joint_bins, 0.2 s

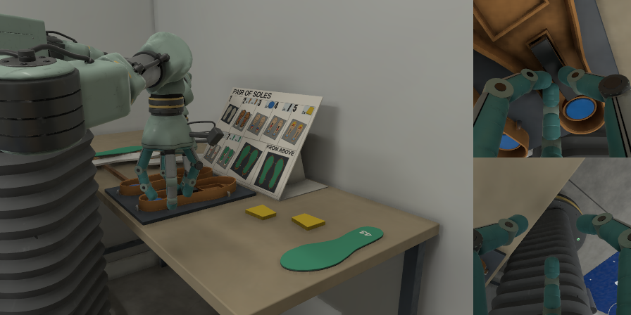R joints 80 32 -79 114 -138 123 -8, 440 -120 929, -1 0 -100, -69 -72 1, 56, tips 0 -36 147, 31 18 147, -31 18 147. L joints 78 45 -94 125 -135 96 2, 399 166 846, 4 -7 -100, 63 -77 8, 7, tips 0 16 147, 6 -6 145, -8 -6 145. Torso joints 353. Base. Camera 603 -780 1176, -6 96 -26, 100 6 -1

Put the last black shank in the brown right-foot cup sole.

128 128 128 128 128 128 128 100 128 128 128 128 128 128 128 128 128 126 128 127 127 126 126 128 0 128 128 128 128 128 128 128 128 128 128 128 128 128
